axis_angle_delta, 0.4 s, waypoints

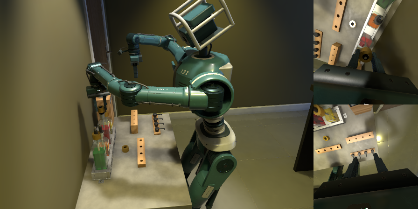R 341 -344 330, 0 0 -100, 1 -100 0, 46. L 526 -81 251, 0 0 -100, 97 23 0, 34. Base. Camera 307 1064 821, -5 -89 -45, -100 8 -3

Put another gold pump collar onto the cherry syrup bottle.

right position: 0.0 0.0 0.0
left position: 0.0 0.0 -0.4; gripper: 2.4
base: 0.0 0.0 0.0
